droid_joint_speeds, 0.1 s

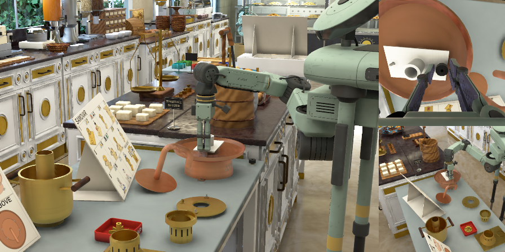R joints 62 103 -69 117 -68 102 -140, 624 -4 123, 0 0 -100, -34 94 0, 33. Torso joints 551. Base. Camera -338 1616 668, 52 -82 -25, -84 -54 0

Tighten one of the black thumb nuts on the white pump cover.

[0.06, 0.13, -0.09, -0.01, 0.08, -0.15, 0.99, 1.00, 0.000, 0.000, 0.000, 0.00]
